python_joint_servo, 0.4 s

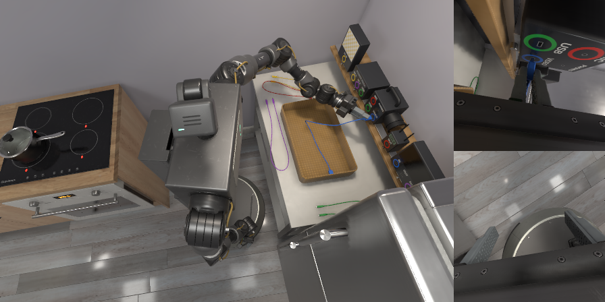R joints -8 11 -49 58 7 -73 -44, 121 -251 497, -27 -40 -88, -96 11 24, 110. L joints 54 55 -91 84 30 12 162, 674 315 1010, 81 -59 -1, 1 -2 100, 10. Torso joints 812. Base. Camera 197 -327 1968, -13 41 -90, 99 11 -9
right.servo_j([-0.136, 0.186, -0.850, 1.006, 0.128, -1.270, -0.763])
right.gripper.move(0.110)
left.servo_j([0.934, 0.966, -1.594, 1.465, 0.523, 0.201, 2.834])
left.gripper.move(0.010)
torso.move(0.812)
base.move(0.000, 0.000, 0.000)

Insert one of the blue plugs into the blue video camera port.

right.servo_j([-0.133, 0.182, -0.846, 1.000, 0.124, -1.271, -0.765])
left.servo_j([0.952, 0.927, -1.576, 1.364, 0.486, 0.254, 2.874])
left.gripper.move(0.000)
base.move(0.000, 0.000, 0.001)
